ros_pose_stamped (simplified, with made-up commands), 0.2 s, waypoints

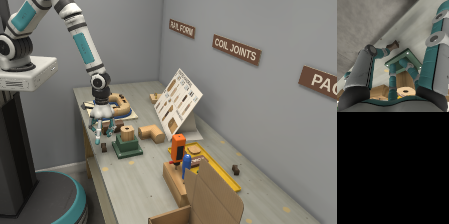R 485 -180 871, 3 -10 -99, 96 29 0, 33, tips 0 -25 147, 111 -36 131, 15 20 147, -14 20 147, -113 -37 129. Base. Camera 706 -1211 1520, 6 89 -45, 100 -3 7
pose: {position: {x: 0.4852, y: -0.1804, z: 0.8705}, orientation: {x: 0.595, y: 0.802, z: -0.032, w: 0.043}}
gripper: {position: 0.0333}
thumb: {thumb_x: 0.0000, thumb_y: -0.0248, thumb_z: 0.1465}
index: {index_x: 0.1114, index_y: -0.0363, index_z: 0.1305}
middle: {middle_x: 0.0147, middle_y: 0.0200, middle_z: 0.1469}
ring: {ring_x: -0.0144, ring_y: 0.0196, ring_z: 0.1468}
little: {little_x: -0.1131, little_y: -0.0368, little_z: 0.1289}
base: {forward: 0.0000, left: 0.0000, turn_left: 0.000}

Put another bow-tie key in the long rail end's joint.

pose: {position: {x: 0.4841, y: -0.1815, z: 0.8619}, orientation: {x: 0.595, y: 0.802, z: -0.032, w: 0.043}}
gripper: {position: 0.0323}
thumb: {thumb_x: 0.0000, thumb_y: -0.0255, thumb_z: 0.1471}
index: {index_x: 0.1128, index_y: -0.0362, index_z: 0.1294}
middle: {middle_x: 0.0137, middle_y: 0.0190, middle_z: 0.1469}
ring: {ring_x: -0.0134, ring_y: 0.0186, ring_z: 0.1468}
little: {little_x: -0.1135, little_y: -0.0369, little_z: 0.1285}
base: {forward: 0.0000, left: -0.0002, turn_left: 0.000}
